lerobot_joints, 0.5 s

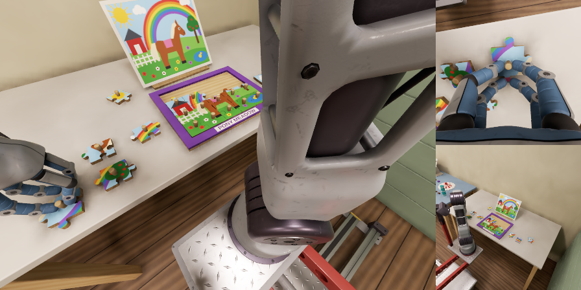R joints -51 7 119 0 54 -32, 574 327 24, 0 0 -100, 12 99 0, 10, tips 18 -13 146, 18 13 147, -18 9 146, -18 -11 147. Torso joints 124. Base. Camera 301 146 328, 49 -36 -79, -59 -81 0
{"j1.pos": -51.2, "j2.pos": 6.6, "j3.pos": 118.8, "j4.pos": -0.1, "j5.pos": 54.2, "j6.pos": -31.9, "grip.pos": 8, "thumb_x.pos": 18.3, "thumb_y.pos": -13.0, "thumb_z.pos": 146.4, "index_x.pos": 18.4, "index_y.pos": 13.4, "index_z.pos": 146.7, "middle_x.pos": -18.4, "middle_y.pos": 9.3, "middle_z.pos": 146.3, "ring_x.pos": -18.4, "ring_y.pos": -10.9, "ring_z.pos": 146.9, "t1.pos": 124.1, "forward.pos": 0.0, "left.pos": 0.0, "turn_left.pos": 0.0}

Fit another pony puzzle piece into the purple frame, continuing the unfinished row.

{"j1.pos": -51.3, "j2.pos": 6.6, "j3.pos": 118.9, "j4.pos": -0.1, "j5.pos": 54.1, "j6.pos": -31.9, "grip.pos": 0, "thumb_x.pos": 18.3, "thumb_y.pos": -7.9, "thumb_z.pos": 144.3, "index_x.pos": 18.4, "index_y.pos": 4.6, "index_z.pos": 143.5, "middle_x.pos": -18.4, "middle_y.pos": 0.1, "middle_z.pos": 143.3, "ring_x.pos": -18.4, "ring_y.pos": -1.4, "ring_z.pos": 142.9, "t1.pos": 124.1, "forward.pos": 0.0, "left.pos": 0.0, "turn_left.pos": 0.0}
